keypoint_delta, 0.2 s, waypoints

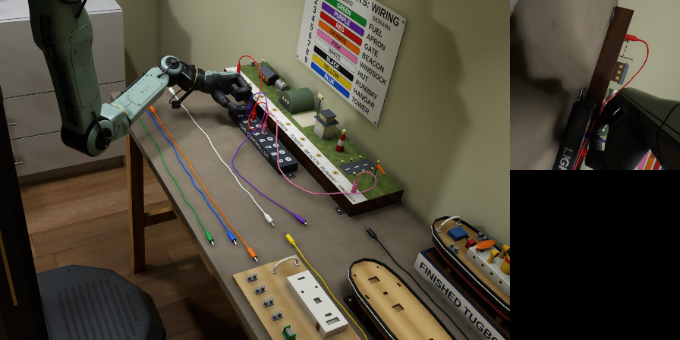R 75 869 1437, 79 37 -49, 53 -2 84, 0, tips 21 43 128, 24 69 132, 8 54 76, -13 52 67. Base. Camera 916, 6 60 79, 99 -10 0

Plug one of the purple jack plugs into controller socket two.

R490488506496502496501502504t500498500i500499499m500500500r500500500 B500500500
